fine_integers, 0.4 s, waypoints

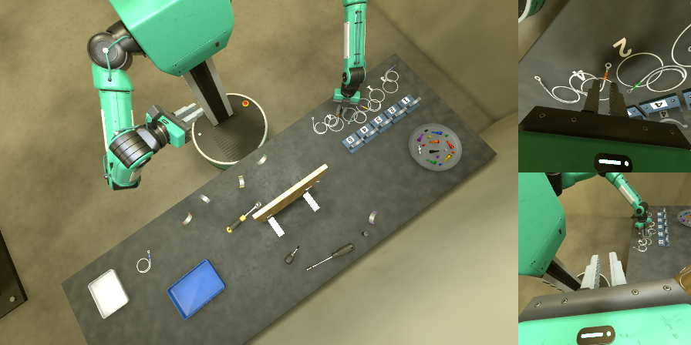R 420 -133 550, -27 83 -48, 95 31 0, 16. L 539 435 35, 24 -25 -94, 73 68 0, 16. Base. Camera 818 -134 1183, -22 7 -97, 57 82 -8
42000,-13329,55041,-12676,-17541,-7571,1608,53914,43541,3481,11173,25801,-1940,1562,0,0,0

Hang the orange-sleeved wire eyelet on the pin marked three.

41984,-13320,55048,-12659,-17545,-7572,1608,53544,43975,1393,11177,25798,-1943,1562,0,-7,0
